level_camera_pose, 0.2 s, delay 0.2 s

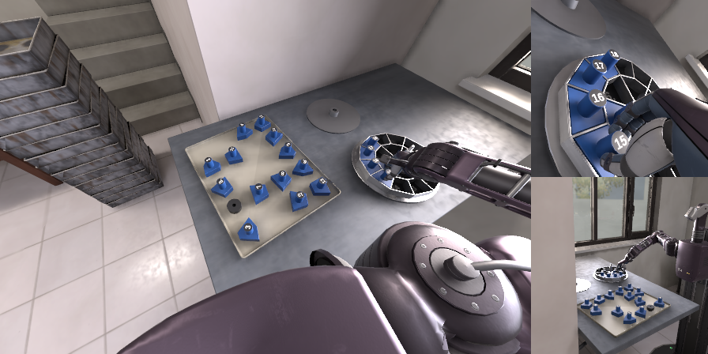R 373 451 298, 0 100 0, 50 0 86, 19, tips 13 24 105, 20 56 105, 5 55 105, -8 35 50, -18 34 45. Base. Head -20 57. Camera 512, 0 84 54, 100 0 0
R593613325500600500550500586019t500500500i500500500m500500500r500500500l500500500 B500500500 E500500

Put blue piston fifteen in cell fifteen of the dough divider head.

R593614325500600500550500586019t500499500i500501500m500501500r500499501l500499500
